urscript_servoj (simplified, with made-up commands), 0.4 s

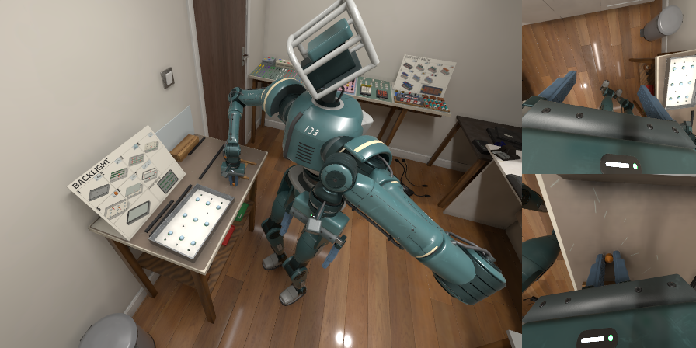R joints 35 68 -81 127 47 -70 8, 259 -263 13, 0 0 -100, 84 -54 0, 17. L joints 110 84 -75 136 -76 109 -104, 302 330 386, 22 10 -97, 38 -92 0, 110. Torso joints 490. Base. Camera 543 530 884, -35 -63 -69, -90 44 5
right: servoj([0.6129, 1.1844, -1.4145, 2.2145, 0.8188, -1.2218, 0.1443])
right: rq_move(216)
left: servoj([1.9231, 1.4656, -1.3089, 2.3822, -1.3323, 1.9042, -1.8190])
left: rq_move(0)
set_torso([0.490])
set_base([0.000, 0.000, 0.0000])

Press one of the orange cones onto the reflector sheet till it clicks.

right: servoj([0.6226, 1.1961, -1.4065, 2.2363, 0.8333, -1.2367, 0.1452])
right: rq_move(255)
set_base([0.000, 0.000, -0.0001])
